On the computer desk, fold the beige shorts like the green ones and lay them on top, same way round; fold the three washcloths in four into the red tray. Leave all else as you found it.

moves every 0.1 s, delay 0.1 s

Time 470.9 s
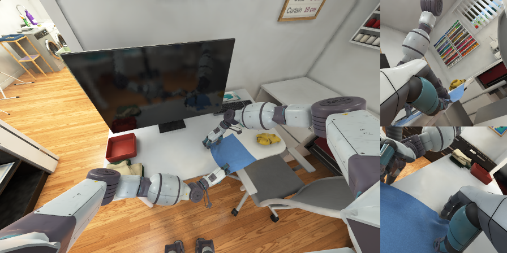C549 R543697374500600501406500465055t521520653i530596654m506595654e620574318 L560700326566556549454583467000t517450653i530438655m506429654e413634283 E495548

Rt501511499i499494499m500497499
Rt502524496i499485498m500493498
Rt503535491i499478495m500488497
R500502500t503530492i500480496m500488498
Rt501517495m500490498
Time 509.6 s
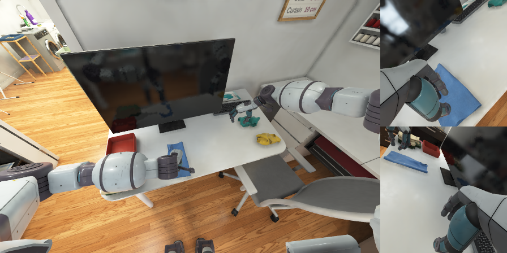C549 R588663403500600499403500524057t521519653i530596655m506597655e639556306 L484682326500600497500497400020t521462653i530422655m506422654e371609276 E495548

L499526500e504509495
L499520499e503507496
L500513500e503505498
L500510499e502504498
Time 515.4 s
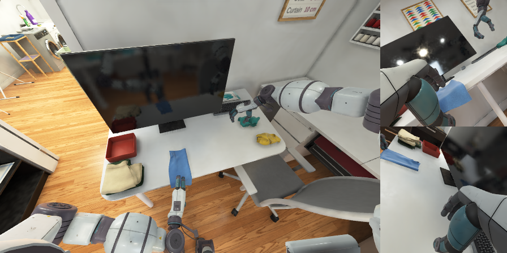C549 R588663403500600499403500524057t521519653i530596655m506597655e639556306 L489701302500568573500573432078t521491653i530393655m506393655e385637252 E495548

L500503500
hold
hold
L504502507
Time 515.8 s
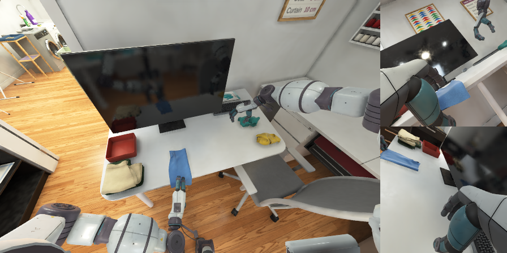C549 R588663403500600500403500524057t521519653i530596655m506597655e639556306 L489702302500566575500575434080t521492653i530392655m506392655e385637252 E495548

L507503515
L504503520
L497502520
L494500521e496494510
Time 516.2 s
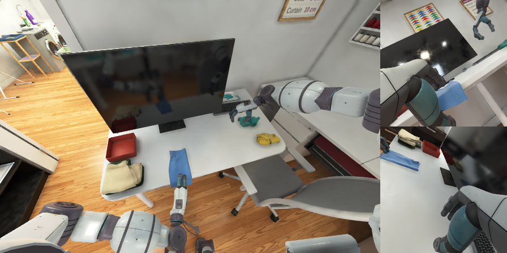C549 R588663403500600499403500524057t521519653i530596655m506597655e639556306 L490703308499566575500575434080t521492653i530392655m506392655e386637255 E495548

L493499520e496493511
L494499518
L495499515t500497500i500501500m500502500
L498498507t500496500m500501500
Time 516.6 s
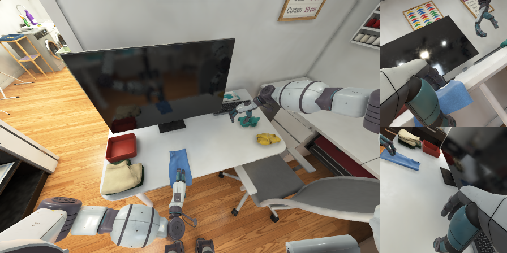C549 R588663403500600500403500524057t521519653i530596655m506597655e639556306 L488702315500566575500575434080t521492653i530392655m506392655e385635258 E495548

L500497499t501489500i500506500m500503500
L501496495t500497500i500502500
L501495494t500496500i500504500m500505500
L501495494t500498500i500505500m500505500
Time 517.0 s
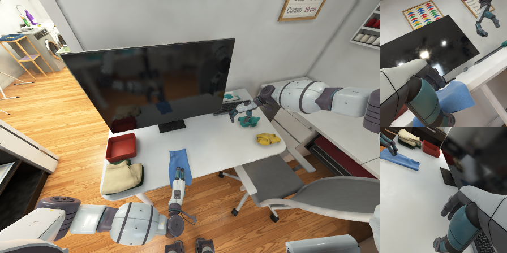C549 R588663403500600499403500524057t521519653i530596655m506597655e639556306 L488701315500566575500575434069t522485653i530396655m506395655e384635257 E495548

L502495494t500497500m500505500
L501496495t500497500i500505500m500505500
L501496495t500497500i500505500m500505500
L500497496t500497500i500505500m500505500
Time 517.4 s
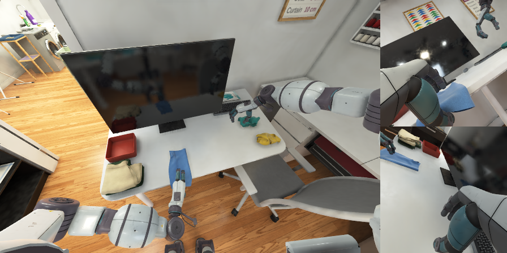C549 R588663403500600499403500524057t521519653i530596655m506597655e639556306 L488699313500566575500575434061t522483653i530401655m506401655e384635256 E495548

L500498497t500496500i500505500m500505500
L500499498t500496500i500506500m500505500
L500499497t500495500i500506500m500505500
L500499497i500506500m500505500
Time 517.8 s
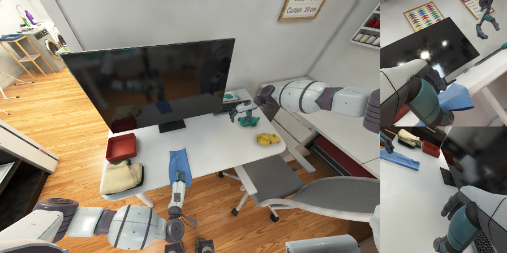C549 R588663403500600499403500524057t521519653i530596655m506597655e639556306 L488698312500566575500575434050t522478653i530408655m506407655e384635256 E495548

L500499497t500495500i500505500m500505500e500499502
L500498498i500505500m500505500
L500498498t500495500i500505500m500505500
L500499498t499496500i500505500m500505500
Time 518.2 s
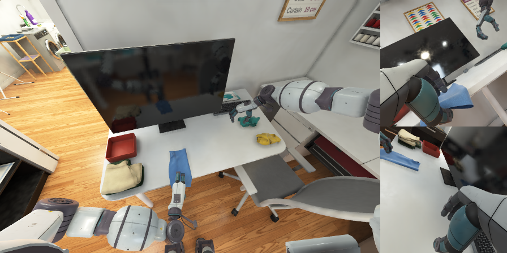C549 R588663403500600499403500524057t521519653i530596655m506597655e639556306 L488698311500566575500575434039t522474653i530415655m506413655e383634256 E495548

L500499497t499494500i500505500m500505500
Li500505500m500505500
L500498498t500494500i500505500m500505500
L500498498t500495500i500505500m500505500
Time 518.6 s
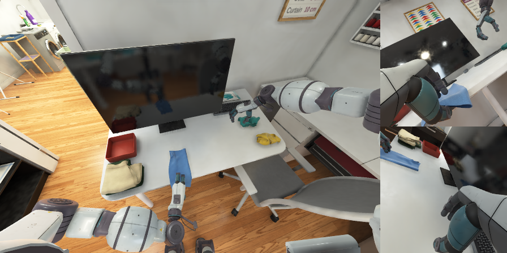C549 R588663403500600499403500524057t521519653i530596655m506597655e639556306 L488697310500566575500575434027t521468653i530421655m506420655e383634256 E495548

L500498497t500494500i500505500m500505500
L500499497t500495500i500505500m500505500
L500499497t500495500i500505500m500505500
L500500497t500495500i500506500m500505500
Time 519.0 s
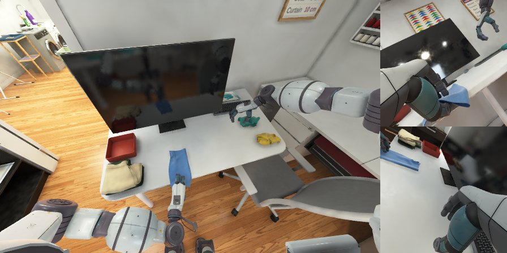C549 R588663403500600499403500524057t521519653i530596655m506597655e639556306 L488697309500566575500575434015t521461653i530427655m506426655e383635255 E495548

L500502498t500495500i500506500m500505500
L500502499t500494500i500507500m500506500
Lt500494500i500507500m500506500
Lt500494500i500507499m500506500
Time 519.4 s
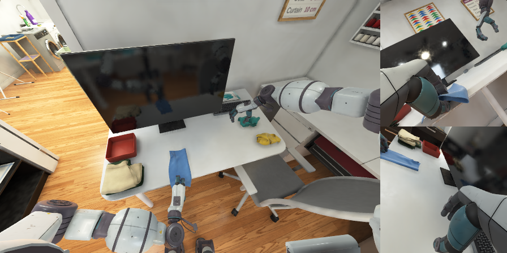C549 R588663403500600499403500524057t521519653i530596655m506597655e639556306 L488697308500566575500575434002t521455654i530434656m506432655e383635255 E495548

Lt500494500m500506500
Lt500495499m500502499
Lt502482494i499513495m500506497
Lt504469488i498522491m501510495
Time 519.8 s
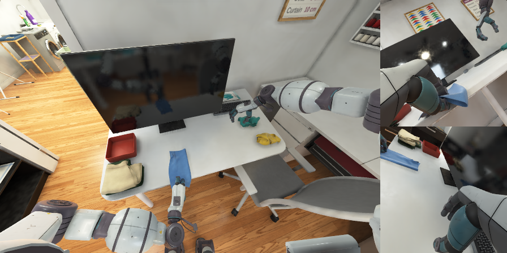C549 R588663403500600499403500524057t521519653i530596655m506597655e639556306 L488697308500566575500575434000t521454655i530435656m506437655e383635255 E495548

Lt505461482i498527487m501512493
Lm501511494
hold
hold
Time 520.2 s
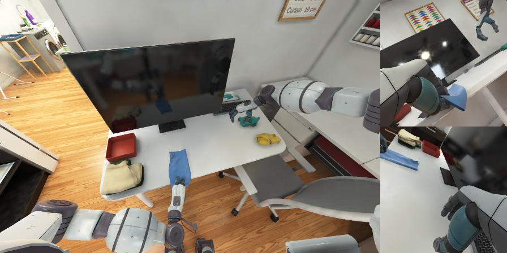C549 R588663403500600499403500524057t521519653i530596655m506597655e639556306 L488697308500566575500575434000t520452654i530436655m505439654e383635255 E495548

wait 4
L499493503498500500500
L498485507495500499500e491490506
L497476512492500498500e486484509
L496472514490500497500e483481510
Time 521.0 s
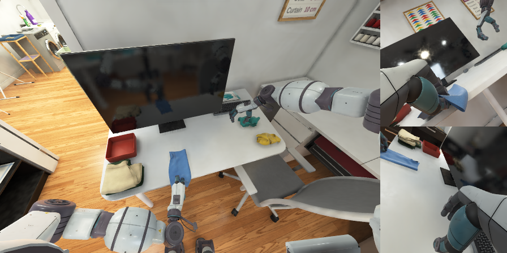C549 R588663403500600500403500524057t521519653i530596655m506597655e639556306 L488693310500570572501572430000t520452654i530436655m505439654e380631257 E495548

L494468517489500497500e481478510
L494467518489500497500e481477511
L493465519491500497500e482477511
L494466520492500497500e484478511
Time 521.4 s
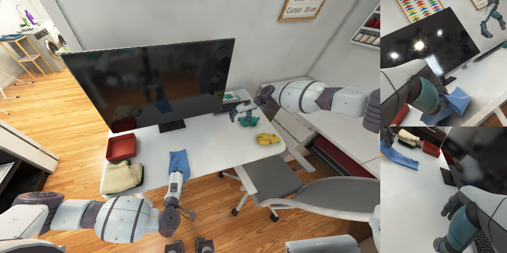C549 R588663403500600500403500524057t521519653i530596655m506597655e639556306 L486681316503580561504560420000t520452654i530436655m505439654e372622261 E495548

L493466521493500498500e485477511
L493465522493500498500e486476512
L491467522493500498500e486475511
L491468521493500498500e487476511
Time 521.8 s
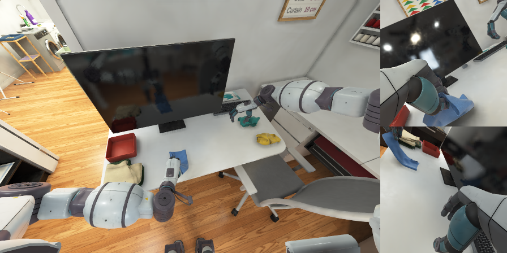C549 R588663403500600500403500524057t521519653i530596655m506597655e639556306 L483667324506585552505552415000t521452654i530436655m505439654e366613266 E495548

L491468522493500498500e487475511
L490469522493500498500e488474511
L489471521494500498500e488474509
L488471521494500498500e488474507
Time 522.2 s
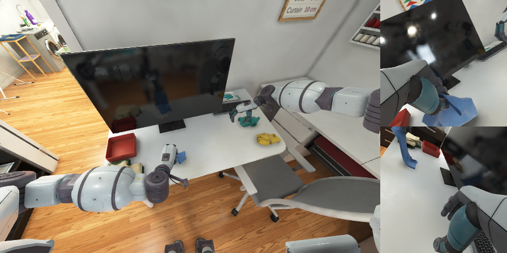C549 R588663403500600499403500524057t521519653i530596655m506597655e639556306 L479655332508590543507543410000t521452654i530436655m505439654e361602269 E495548

L486472520495500499500e487473504
L482472519496500499500e485472500
L478472518496500499500e482471496
L475473517496500499500e481470493
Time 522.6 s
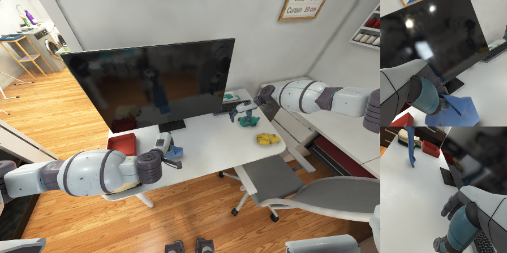C549 R588663403500600500403500524057t521519653i530596655m506597655e639556306 L473644340510592537507537407000t521452654i530436655m505439654e355591270 E495548

L473473517497500499500e480469489
L471474517497500499500e480468486
L469477515496500499500e480470483
L467480514496500499500e481472481
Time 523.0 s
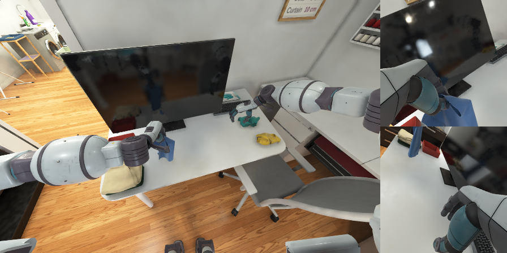C549 R588663403500600500403500524057t521519653i530596655m506597655e639556306 L462633347511594533508532406000t521452654i530436655m505439654e347579265 E495548

L467483513497500499500e482474479
L467486512497500499500
L468489511497499499500
L467492510
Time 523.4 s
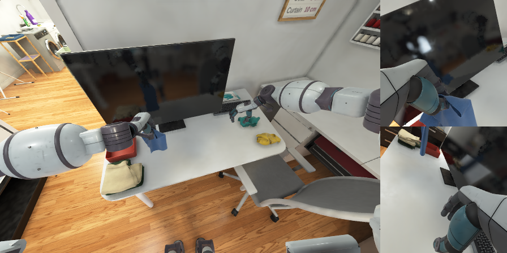C549 R588663403500600500403500524057t521519653i530596655m506597655e639556306 L448627352513595528508527404000t521452654i530436655m505439654e340569256 E495548

L466494509499500500500
L463494509
L462494509499500499500
L462494507
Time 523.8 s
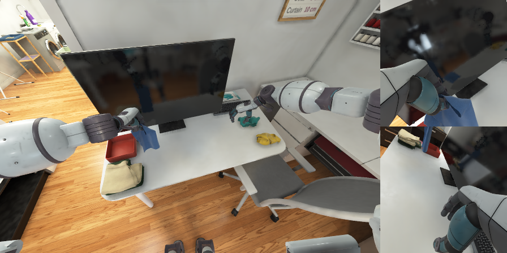C549 R588663403500600499403500524057t521519653i530596655m506597655e639556306 L434624355513596527508526404000t521452654i530436655m505439654e335563246 E495548

L461495506e491482475
L461496505499500500500
L460497504
L461498502499500500500
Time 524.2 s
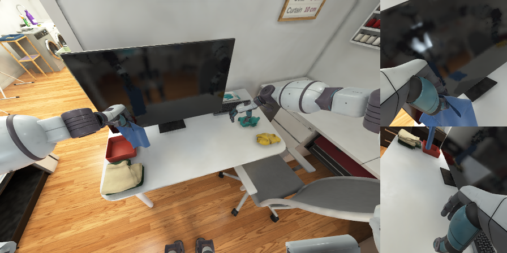C549 R588663403500600499403500524057t521519653i530596655m506597655e639556306 L420622357513596526509525403000t521452654i530436655m505439654e333558238 E495548

L461498500
L462499498
L462500497
L463500496
